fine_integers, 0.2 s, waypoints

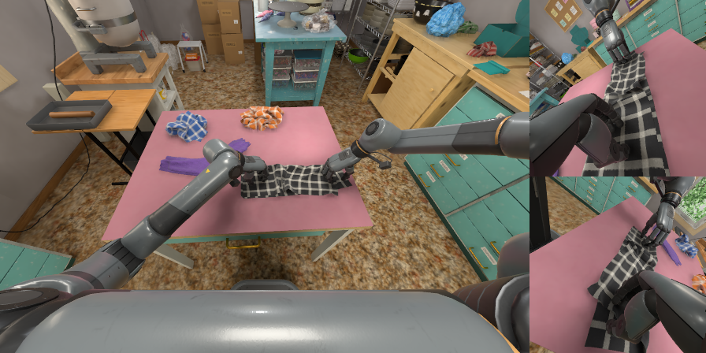R 515 -283 138, -1 -22 -98, 3 98 -22, 27, tips 17 25 123, 25 69 125, 6 68 124, -15 69 121. L 510 29 133, 0 -3 -100, -50 86 -3, 30, tips 17 -24 123, 26 -70 125, 6 -70 125, -15 -70 121. Base. Head 0 54. Camera 122 0 700, 58 0 -81, 0 -100 0
51469,-28265,13784,-527,-31196,3404,2675,1696,2522,12341,2548,6860,12476,560,6833,12441,-1455,6898,12080,51019,2888,13333,8173,-30285,452,2986,1661,-2371,12336,2560,-6992,12502,560,-7021,12483,-1468,-7043,12081,0,0,0,-9,9495

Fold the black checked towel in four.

51977,-28865,13670,-528,-31200,3457,2704,1702,2495,12346,2556,6847,12482,560,6831,12445,-1471,6976,12086,51010,2896,13148,8171,-30261,458,3069,1662,-2295,12371,2546,-7013,12506,560,-7016,12487,-1486,-7035,12085,0,-1,-2,-9,9492
